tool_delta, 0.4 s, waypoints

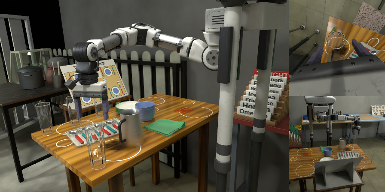R -200 272 761, -1 100 0, -96 -1 26, 93. Base. Camera 1216, -1 27 96, 100 5 0

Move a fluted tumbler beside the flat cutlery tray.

R504498580500500500500 B500500500
